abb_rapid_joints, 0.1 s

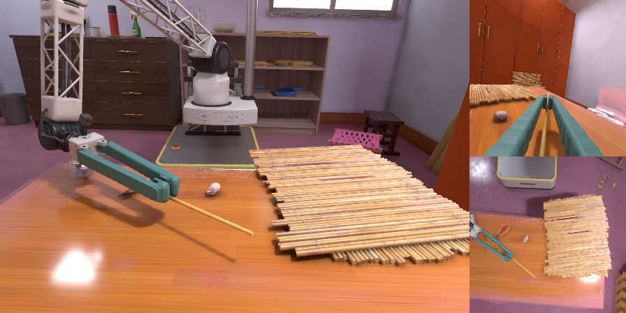R joints 30 60 108 -86 -83 -168, 976 -64 519, 57 81 -10, 82 -58 0, 4. Torso joints 115. Camera 1545 66 830, -92 4 -38, 3 100 2
MoveAbsJ [30.2,59.5,108.3,-86.5,-83.1,-167.8], vmax, fine, tool0;
g_MoveTo 4.0;
Set_torso [114.5];

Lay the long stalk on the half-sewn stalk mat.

MoveAbsJ [27.7,59.6,107.1,-91.0,-84.1,-166.5], vmax, fine, tool0;
g_MoveTo 5.2;
